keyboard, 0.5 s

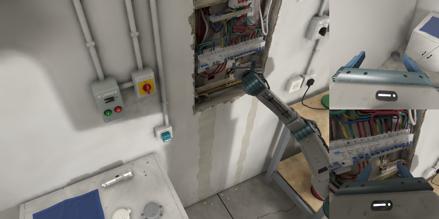R 318 635 956, 6 18 98, 100 0 -6, 74. L -261 580 -401, -75 64 18, 43 25 87, 110. Camera 1103, -6 68 73, 100 9 0

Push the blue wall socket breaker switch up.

R> a4 r3 w12 L> a2 w1
